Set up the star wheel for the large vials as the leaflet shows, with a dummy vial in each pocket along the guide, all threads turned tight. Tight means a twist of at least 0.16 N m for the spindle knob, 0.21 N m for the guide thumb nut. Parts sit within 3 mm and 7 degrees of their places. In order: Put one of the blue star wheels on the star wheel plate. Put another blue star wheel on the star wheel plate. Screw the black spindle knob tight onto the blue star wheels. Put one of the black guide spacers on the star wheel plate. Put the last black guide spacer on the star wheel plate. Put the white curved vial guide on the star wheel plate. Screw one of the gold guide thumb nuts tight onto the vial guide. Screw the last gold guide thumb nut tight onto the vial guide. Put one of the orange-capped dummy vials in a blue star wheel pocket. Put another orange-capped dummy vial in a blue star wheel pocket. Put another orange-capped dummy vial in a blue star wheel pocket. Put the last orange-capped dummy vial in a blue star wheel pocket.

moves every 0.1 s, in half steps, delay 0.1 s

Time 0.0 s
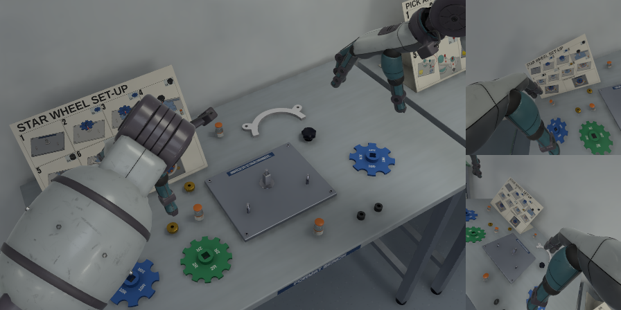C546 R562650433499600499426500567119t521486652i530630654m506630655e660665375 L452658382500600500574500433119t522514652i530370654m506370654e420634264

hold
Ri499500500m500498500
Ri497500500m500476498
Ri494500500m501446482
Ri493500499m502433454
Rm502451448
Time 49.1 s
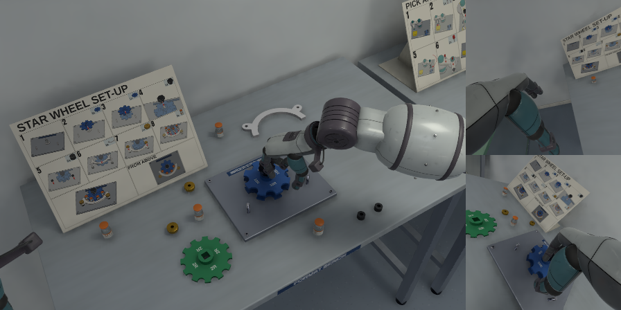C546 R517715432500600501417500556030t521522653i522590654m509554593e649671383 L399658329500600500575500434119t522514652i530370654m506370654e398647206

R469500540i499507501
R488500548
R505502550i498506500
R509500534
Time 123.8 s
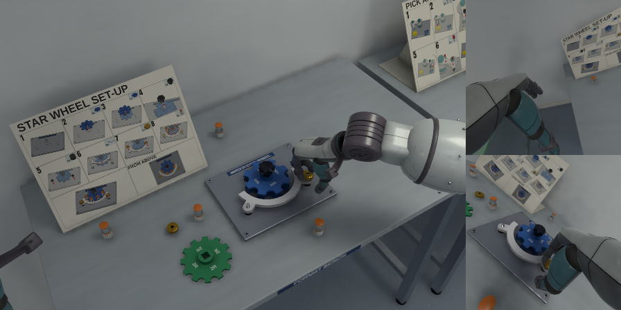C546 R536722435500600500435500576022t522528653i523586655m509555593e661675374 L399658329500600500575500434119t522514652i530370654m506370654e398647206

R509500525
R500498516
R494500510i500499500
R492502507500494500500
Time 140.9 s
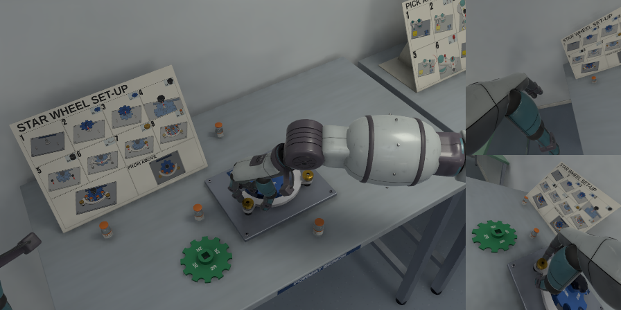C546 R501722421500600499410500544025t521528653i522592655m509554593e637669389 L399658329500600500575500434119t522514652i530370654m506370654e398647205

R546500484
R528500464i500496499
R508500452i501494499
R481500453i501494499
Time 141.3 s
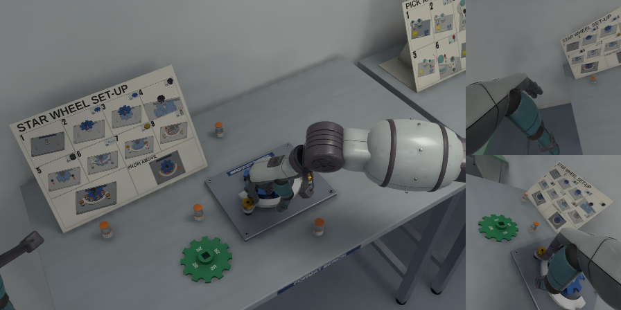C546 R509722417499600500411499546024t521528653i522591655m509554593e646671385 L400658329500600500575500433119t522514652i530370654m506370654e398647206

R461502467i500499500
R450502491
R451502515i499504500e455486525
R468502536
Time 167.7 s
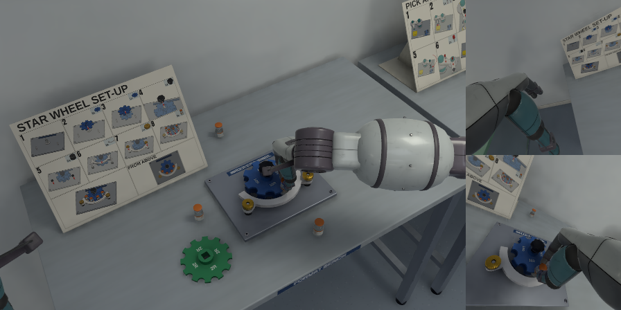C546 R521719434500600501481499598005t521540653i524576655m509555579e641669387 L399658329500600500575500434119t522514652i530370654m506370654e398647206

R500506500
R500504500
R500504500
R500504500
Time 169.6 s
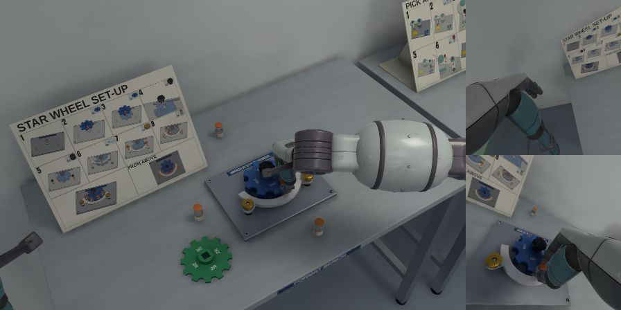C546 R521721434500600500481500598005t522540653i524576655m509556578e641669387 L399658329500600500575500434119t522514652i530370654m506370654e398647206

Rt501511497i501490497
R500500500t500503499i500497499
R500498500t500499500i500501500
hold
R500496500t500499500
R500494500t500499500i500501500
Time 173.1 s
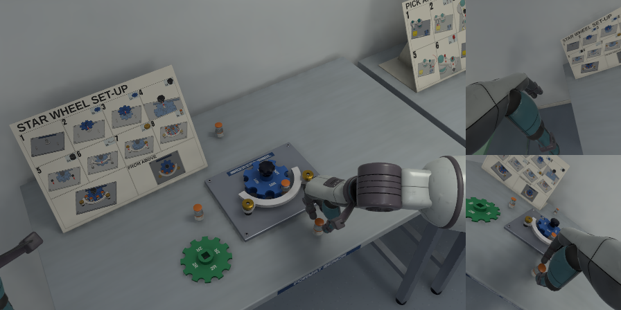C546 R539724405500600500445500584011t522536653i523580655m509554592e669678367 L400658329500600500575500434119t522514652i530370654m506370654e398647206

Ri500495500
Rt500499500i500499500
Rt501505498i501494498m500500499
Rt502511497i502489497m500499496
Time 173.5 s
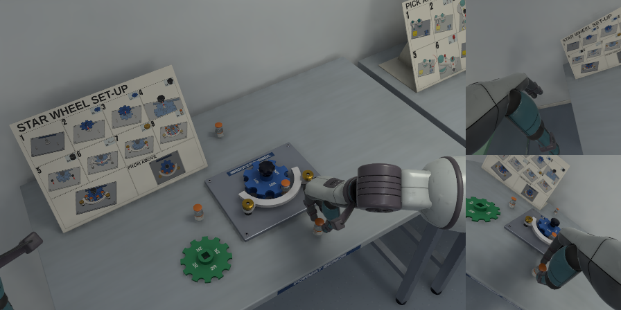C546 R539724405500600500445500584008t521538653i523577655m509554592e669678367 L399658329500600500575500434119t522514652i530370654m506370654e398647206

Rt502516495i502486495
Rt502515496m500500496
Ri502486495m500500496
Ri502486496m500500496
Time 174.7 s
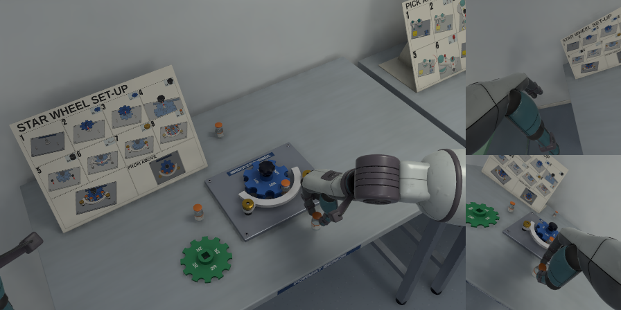C546 R536718408500600500444500583005t521539653i524575655m509554580e666676370 L400658329500600500575500434119t522514652i530370654m506370654e398647206

R430476559500478500500
R428482560500478500500
R433486556500480500500e442476539
R445492544501484502500e452478529 Le502494499
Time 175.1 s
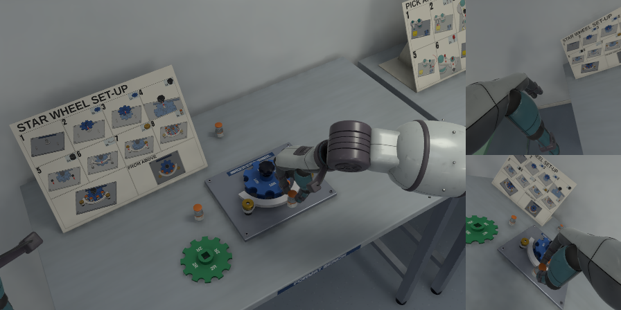C546 R522712420500600499432501573006t521539653i524575655m509556578e653672380 L399658329500600500575500434119t522514652i530370654m506370654e398647206

R459498534501488502500
R476506522
R485510515
R494510506
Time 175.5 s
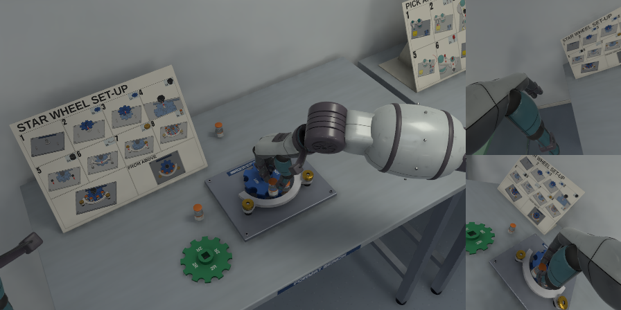C546 R512711427500600499425501567006t521539653i524575655m509556578e644668385 L399658329500600500575500434119t522514652i530370654m506370654e398646205

R498506501
hold
R500502500501500502500
hold
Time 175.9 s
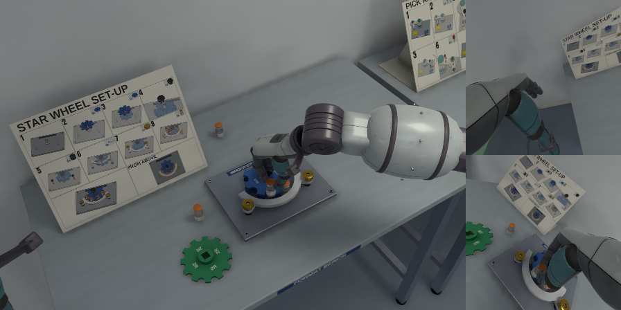C546 R511712428500600499426500567006t521539653i524575655m509556578e644669386 L400658329500600500575500434119t522514652i530370654m506370654e398646205

hold
hold
hold
R500504500503500501500
R501508502504500503500
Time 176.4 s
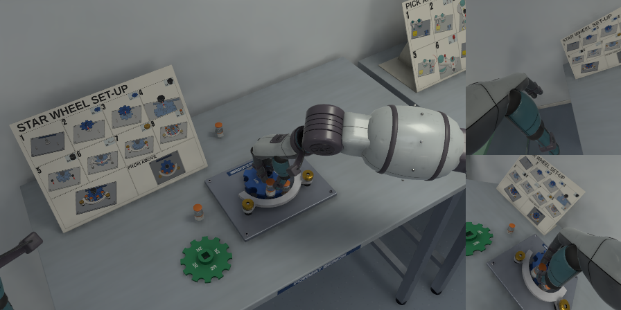C546 R511713428499600500426499567006t521539653i524575655m509556578e644669386 L399658329500600500575500434119t522514652i530370654m506370654e398646205

R501510502
R499508503501500502500
R498506501
R498506501
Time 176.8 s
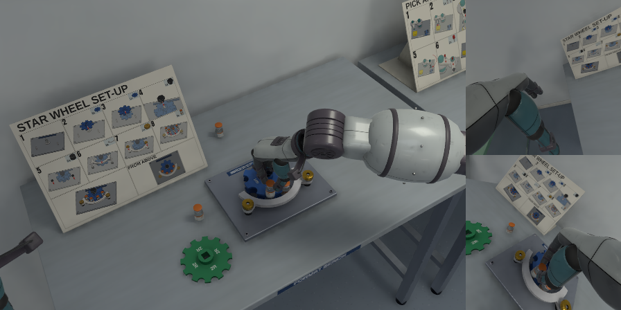C546 R511715429498600502426497567006t521539653i524575655m509556578e645669385 L400658329500600500575500434119t522514652i530370654m506370654e398646205

R500504504
R501504506
R500506504
R500510500
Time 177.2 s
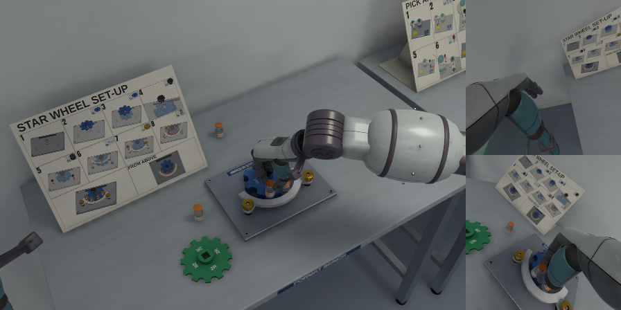C546 R511716430498600502426497567006t521539653i524575655m509556578e645670385 L399658329500600500575500434119t522514652i530370654m506370654e398646205

R500512500
R500510500
R500510500
R500510500
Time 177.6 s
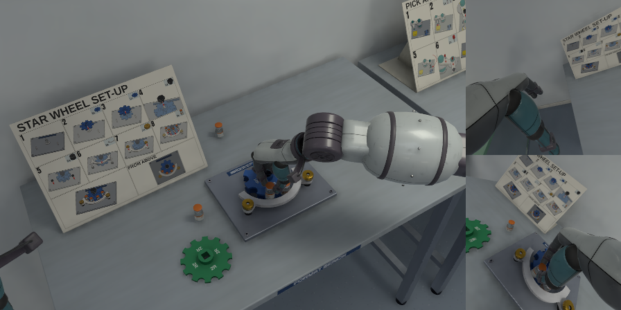C546 R511718430498600501426497567006t521539653i524575655m509556578e645670385 L399658329500600500575500434119t522514652i530370654m506370654e398646205

R500510500
R500510500
R500510500
R500510500
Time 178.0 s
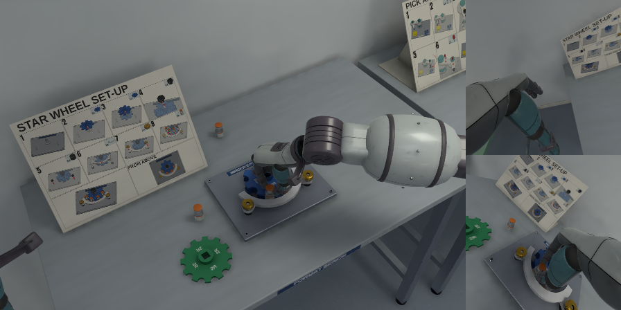C546 R511720430498600502426497567006t521539653i524575655m509556578e645670385 L399658329500600500575500434119t522514652i530370654m506370654e398646205

R500510500
hold
R500504500
hold
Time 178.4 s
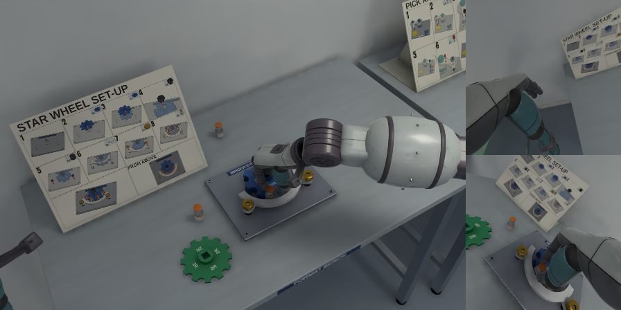C546 R511722429498600502426497567006t521539653i524575655m509556578e645671385 L399658329500600500575500434119t522514652i530370654m506370654e398646205

hold
R500502500t502511498i502489497
R500500500t501504499i501496499
Rt500499500i500501500
R500500500
R500498500t500499500
R498494501i500501500
R493484499t500497500i499503500
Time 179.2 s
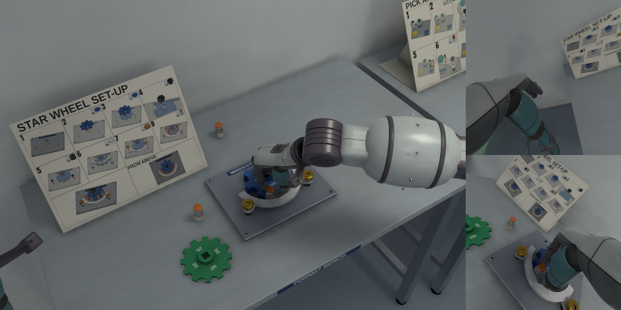C546 R511721429498600502426497567009t521537653i524577655m509556578e645671385 L399658329500600500575500434119t522514652i530370654m506370654e398646205

R482472496t500494500i499507500m500498503
R453464489m500500505e459478521 Le500502500
R422464484499500498500t500497500m500499506
R401470482i500501500m500497507
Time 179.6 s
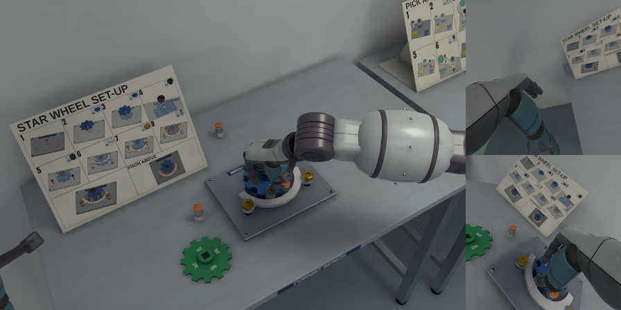C546 R504715428497600501426497567017t521532653i523584655m509555582e641668387 L400658329499600500575500434119t522514652i530370654m506370654e398646205

R395484480499500498500m500498506
R400490480499500498500m500499505e403474531
R407490481e411474524
R421494485500500500500m500500503e423478518
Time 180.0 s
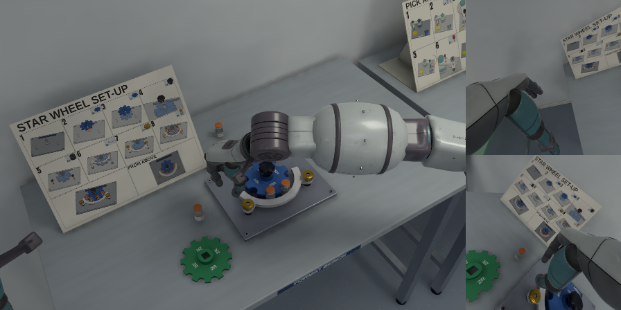C546 R482711424499600500426500567017t521532653i523584655m509553589e620663395 L399658329500600500575500434119t522514652i530370654m506370654e398646205

R439504488m500501503e441490512
R461512492
R480516497
R493510499
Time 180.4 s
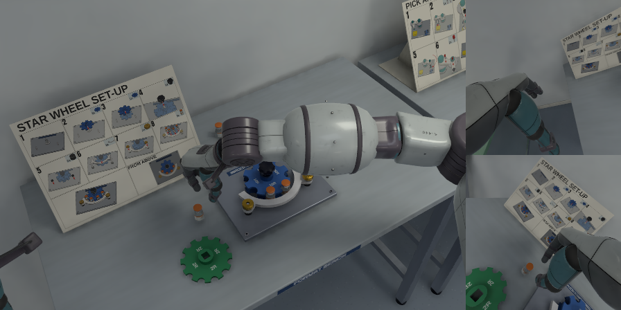C546 R470713421500600500425500567017t521532653i523584655m509554592e607660398 L399658329500600500575500434119t522514652i530370654m506370654e398646205

hold
hold
hold
hold
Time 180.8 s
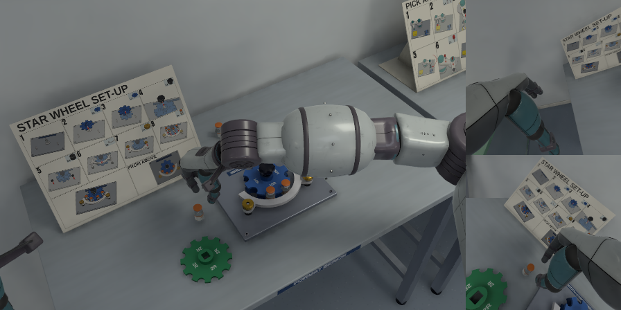C546 R469713421499600500425500567017t521532653i523584655m509554592e606660399 L400658329500600500575500434119t522514652i530370654m506370654e398646205

R491514496
R484526491
R481538490
R481540490
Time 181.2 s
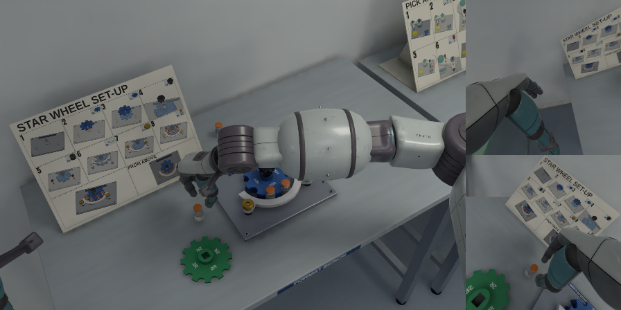C546 R467717420499600500425500567017t521532653i523584655m509554592e604661399 L400658329500600500575500434119t522514652i530370654m506370654e398646205

R487532493
R495522498502500499500t500501500i500497500
R500512500t500505500i500494500
R500506500500500500500
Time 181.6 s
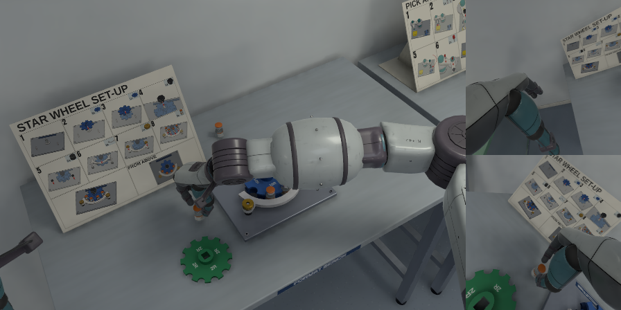C546 R465724419500600500425500567016t521532653i523583655m509554592e601664400 L399658329500600500575500434119t522514652i530370654m506370654e398646205

R500504500t500504500i501494500
Rt500504500i501494500
Ri501494500
Rt500499500i500498499
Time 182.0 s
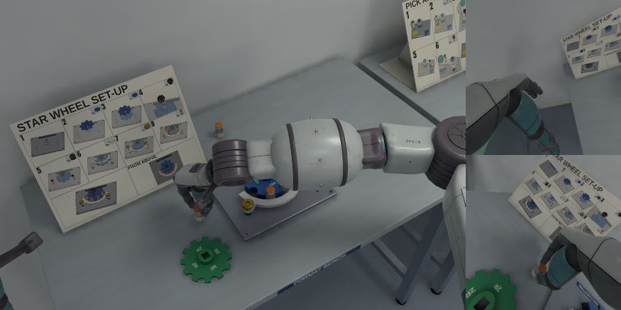C546 R465724419500600500425500567008t521537653i524576655m509554592e601664400 L399658329500600500575500434119t522514652i530370654m506370654e398646205

Rt501505499i501493498m500500499
Rt502512497i502489496m500500496
Rt502516495i502486495
Rm500500496
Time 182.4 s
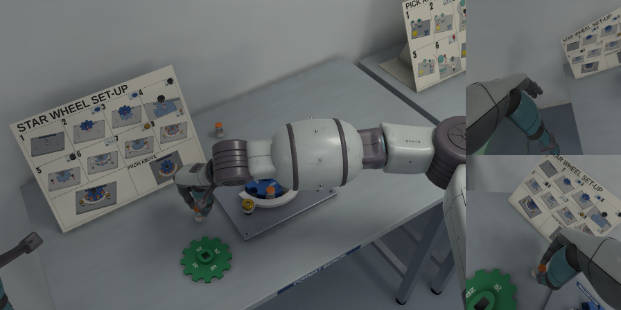C546 R465724419500600500425500567006t521537653i524574655m509554590e601664400 L399658329500600500575500434119t522514652i530370654m506370654e398646205

Rt502515496i502486496m500500496
Rm500500496
Rm500500496
Ri502485495m500500496
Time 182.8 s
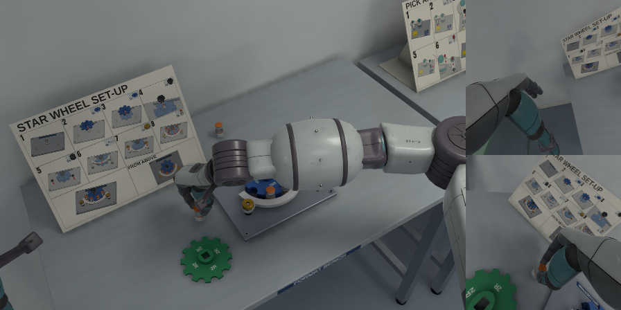C546 R465724419500600500425500567005t521538653i524574655m509554585e601664400 L399658329500600500575500434119t522514652i530370654m506370654e398646205

R500498500
R503482501m500500496e502486499
R508464502
R528442510500506500500
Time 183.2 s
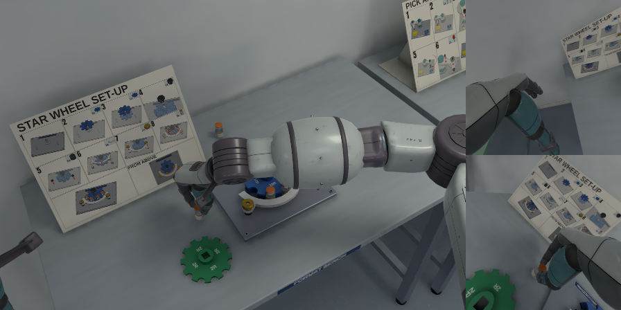C546 R465722419500600500425500567005t521538653i524574655m509554580e601663400 L399658329500600500575500434119t522514652i530370654m506370654e398646205

R551434518500512500500m500502499
R572438527500516500500
R585456530499518498500e565492485
R589480533499520498500e568500483
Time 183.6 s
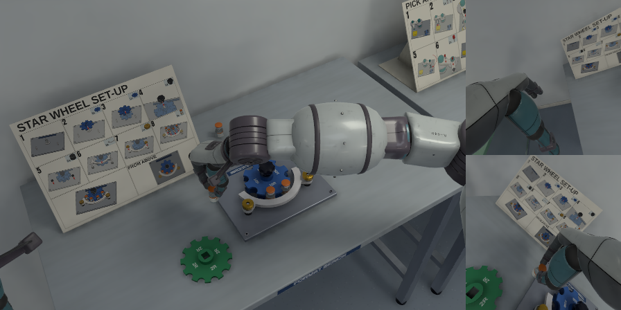C546 R478709424500600501432499573006t521538653i524574655m509556579e610660398 L399658329500600500575500434119t522514652i530370654m506370654e398646205

R587500534500520500500e572512481
R576516529500518500500e559518483
R558520523499514498500e545516486
R537520514499508498500e529510491
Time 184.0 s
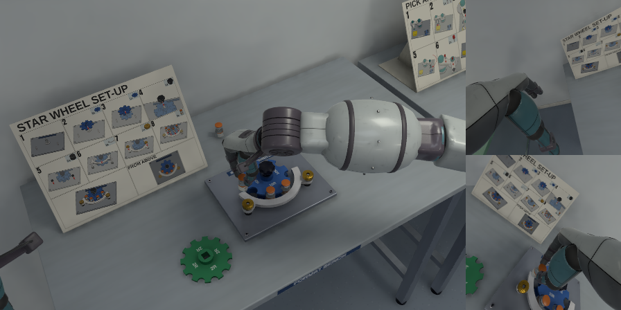C546 R495709430499600501443499582006t521538653i524574655m509556579e625662394 L400658329500600500575500434119t522514652i530370654m506370654e398646205

R519518505
R506512503
R501508502
hold
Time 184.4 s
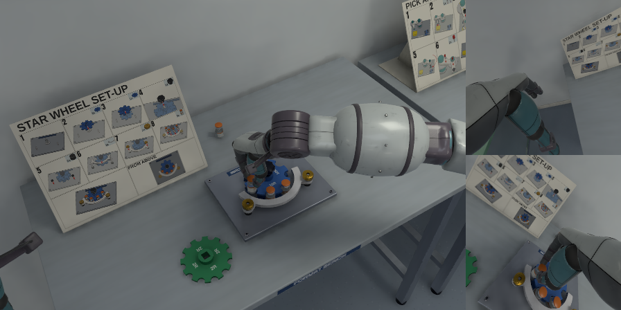C546 R499713432500600500445500583006t521538653i524574655m509556579e629664392 L399658329500600500575500434119t522514652i530370654m506370654e398646205

hold
hold
R500500500
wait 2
R500502500
R499506503
R499508503
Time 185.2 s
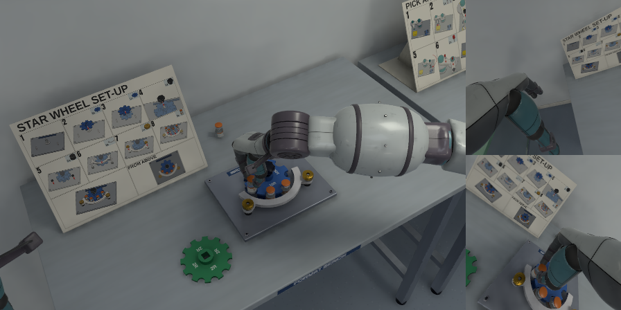C546 R499713432500600500445500583006t521538653i524574655m509556579e629664392 L399658329500600500575500434119t522514652i530370654m506370654e398646205

R501508502
R501508502t503515496
R505504504
R505504504
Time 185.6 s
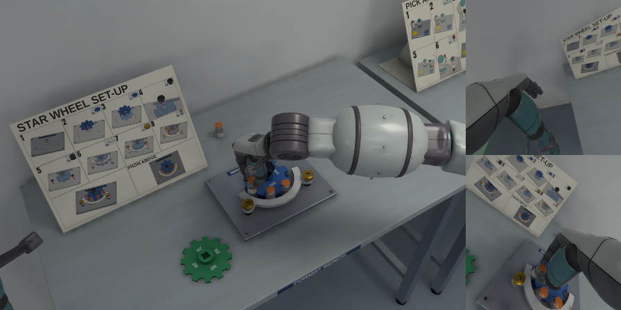C546 R499715432500600500445500583006t521538653i524574655m509556579e629665392 L399658329500600500575500434119t522514652i530370654m506370654e398646205

R501506502
R500510500
R500510500
R500510500
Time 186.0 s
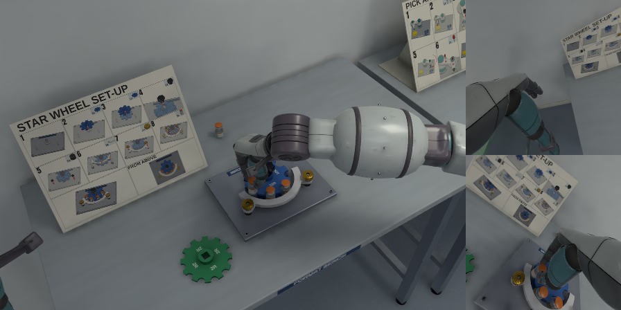C546 R500716433500600500445500583006t521538653i524574655m509556579e630665392 L400658329500600500575500434119t522514652i530370654m506370654e398646205

R500510500
R500510500
R500510500
R500510500
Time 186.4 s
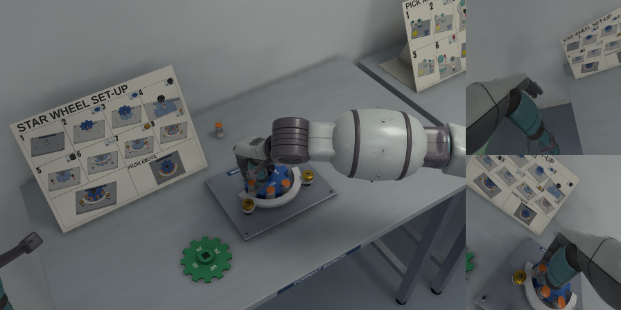C546 R500718433500600500445500583006t521538653i524574655m509556579e630666392 L399658329500600500575500434119t522514652i530370654m506370654e398646205

R500510500
R500510500
R500510500
R500508500
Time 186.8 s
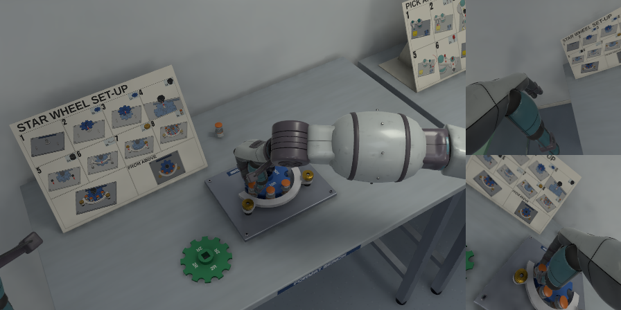C546 R500721433500600500445500583006t521538653i524574655m509556579e630667392 L399658329500600500575500434119t522514652i530370654m506370654e398646205

hold
Rt504515496i502486495
hold
hold
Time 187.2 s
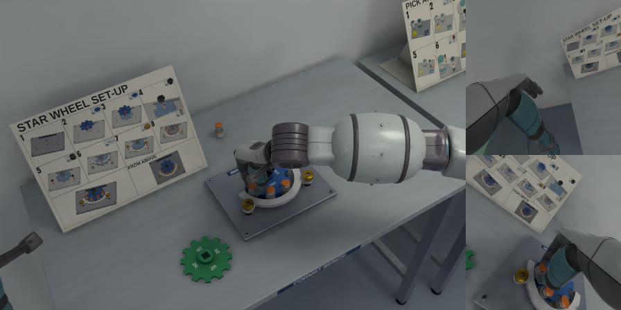C546 R500721433500600500445500583006t521538653i524574655m509556579e630667392 L399658329500600500575500434119t522514652i530370654m506370654e398646205

R500500500t502508498i501493498
R500498500t499500500i500500501
Rt500499500i500501500
R498498501
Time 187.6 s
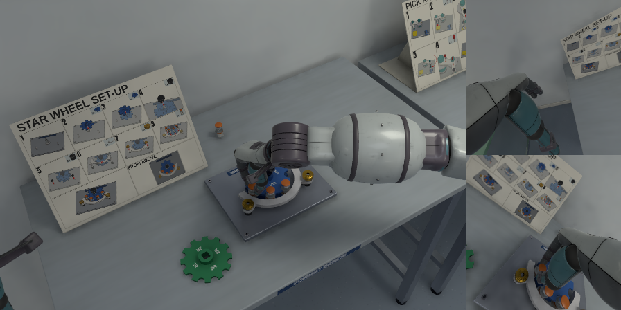C546 R500721433500600500445500583007t521538653i524575655m509556579e630667392 L399658329500600500575500434119t522514652i530370654m506370654e398646205

R498496501t500499500i500500499
R500494500t500499500i500501500
R498484505t500495500i499505500m500500501
R495470516t500493500i499509500m500501504
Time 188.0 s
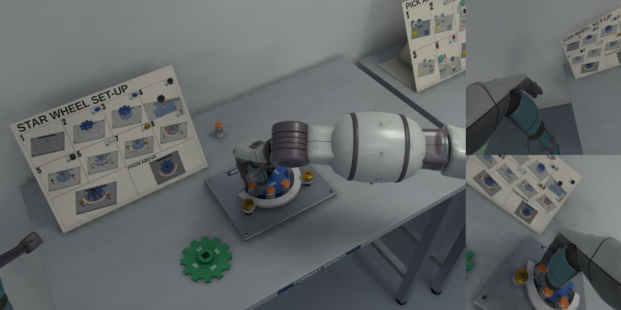C546 R500720433500600500445500583010t521536653i524576655m509556579e630667392 L399658329500600500575500434119t522514652i530370654m506370654e398646205

R488456543500502500500t500495500i499507500m500498508e478480505
R480452571500506500500t500499500m500496507e463476511
R473456588500506500500t501502500m499499507e453480514
R471468596500506500500m499500506e442480516
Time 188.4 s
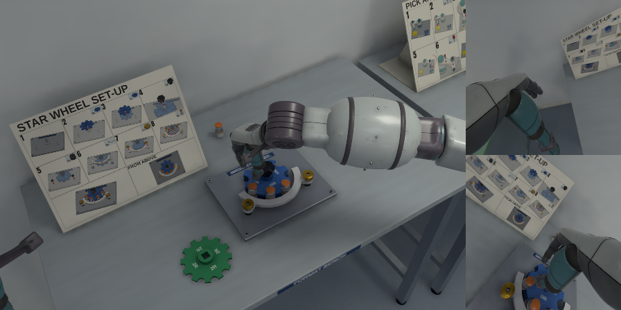C546 R497712442500600500447500585019t521530653i523584655m509554586e625663394 L400658329499600500575500434119t522514652i530370654m506370654e398646205

R471476601500506500500m500502504
R472484602502506499500t500501500m500500503
R470496603503506501500m500500502
R470504603503508501500e429496512
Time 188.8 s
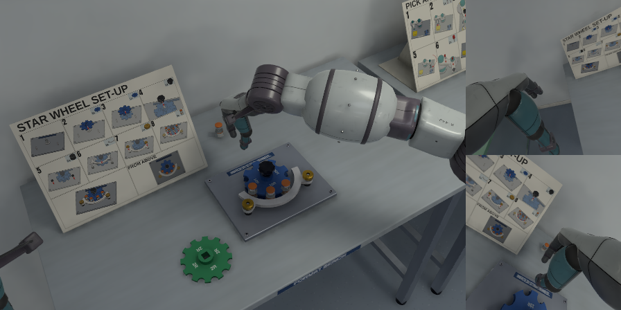C546 R491706464500600499450501587017t522532653i523584655m509555591e611660397 L400658329499600500575500434119t522514652i530370654m506370654e398646205

R471512601503508501500e423496510
R473516595503506501500e422502509
R479524578504506500500e432510506
R483524560e447510504
